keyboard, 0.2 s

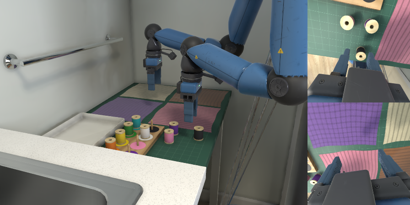R -4 324 1115, 0 100 0, 27 0 96, 94. L 115 347 804, -1 100 0, 37 0 93, 45. Base. Camera 437, -1 35 94, 100 3 0

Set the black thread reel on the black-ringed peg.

L> d20 f9 w1
